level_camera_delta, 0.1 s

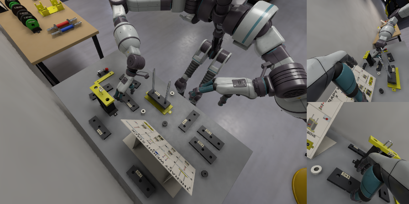R -158 817 514, -2 100 -1, -74 -2 -67, 70, tips 21 13 153, 30 103 155, 6 103 154. L 242 496 305, -30 95 4, 95 30 -11, 119, tips 21 14 152, 30 -130 154, 6 -130 154. Base. Camera 881, 3 87 50, 100 -3 0

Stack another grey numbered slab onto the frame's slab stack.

R509525494500500500501t500500500i500500500m500500500 L500500500500500500500 B500500500
